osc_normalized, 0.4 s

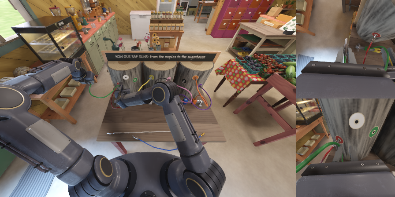R 632 209 206, 90 23 -37, 24 -97 -1, 23. L 596 411 301, 44 8 -89, 9 -99 -4, 13. Base. Head 0 50. Camera 51 3 772, 64 0 -77, 0 -100 0

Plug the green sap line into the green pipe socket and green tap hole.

[0.015, 0.005, 0.002, 0.004, -0.013, -0.002, 0.59, 0.000, 0.000, 0.000, 0.000, 0.000, 0.000, 1.00, 0.000, 0.000, 0.000, 0.000, 0.000]
